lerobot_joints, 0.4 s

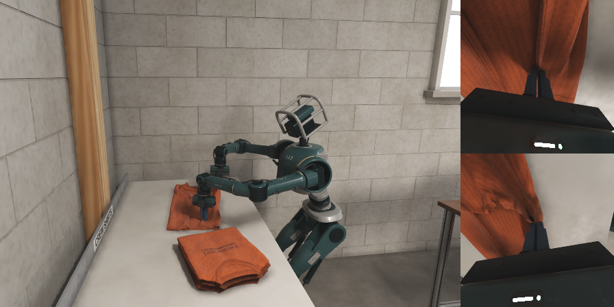R joints 92 40 -85 102 90 -94 155, 470 -158 896, 6 1 -100, -100 5 -6, 2. L joints 83 19 -83 64 82 -91 -73, 576 115 820, 0 -1 -100, -89 46 0, 5. Torso joints 287. Base. Camera 670 1663 1527, -14 -96 -23, -99 14 0
{"right_j1.pos": 91.7, "right_j2.pos": 40.2, "right_j3.pos": -84.9, "right_j4.pos": 102.0, "right_j5.pos": 89.7, "right_j6.pos": -93.6, "right_j7.pos": 154.6, "right_grip.pos": 2, "left_j1.pos": 82.5, "left_j2.pos": 19.3, "left_j3.pos": -83.2, "left_j4.pos": 64.2, "left_j5.pos": 81.9, "left_j6.pos": -90.5, "left_j7.pos": -73.1, "left_grip.pos": 5, "t1.pos": 287.5, "forward.pos": 0.0, "left.pos": 0.0, "turn_left.pos": 0.0}

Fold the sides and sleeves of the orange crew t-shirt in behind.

{"right_j1.pos": 91.7, "right_j2.pos": 40.2, "right_j3.pos": -84.9, "right_j4.pos": 102.0, "right_j5.pos": 89.7, "right_j6.pos": -93.5, "right_j7.pos": 154.6, "right_grip.pos": 0, "left_j1.pos": 83.1, "left_j2.pos": 19.8, "left_j3.pos": -84.6, "left_j4.pos": 64.9, "left_j5.pos": 83.0, "left_j6.pos": -89.7, "left_j7.pos": -72.7, "left_grip.pos": 5, "t1.pos": 288.0, "forward.pos": 0.2, "left.pos": -0.1, "turn_left.pos": 0.0}
